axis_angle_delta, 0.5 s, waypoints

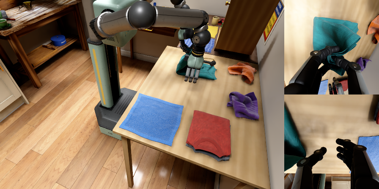R 582 -197 909, -1 0 -100, 9 -100 0, 26, tips 0 -23 145, 23 20 147, 0 21 147, -23 21 147. L 515 11 951, 30 3 -95, 95 9 30, 0, tips 0 7 143, 23 10 141, 0 -10 150, -23 11 141. Base. Camera 621 -996 1508, -27 66 -70, 92 39 1

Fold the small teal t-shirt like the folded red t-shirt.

right position: -0.3 0.0 0.2; rotation: -0.14 -0.99 0.01 0.2; thumb: 0.0 -0.1 0.0; index: 0.0 0.0 0.0; middle: 0.0 0.1 0.0; ring: 0.0 0.0 0.0
left position: -0.3 0.1 0.2; rotation: -0.04 -0.99 0.10 0.3; gripper: 0.0; thumb: 0.0 -1.7 -1.0; index: 0.0 0.0 0.0; middle: 0.0 2.2 -1.0; ring: 0.0 0.0 0.0
base: 0.4 0.0 0.0
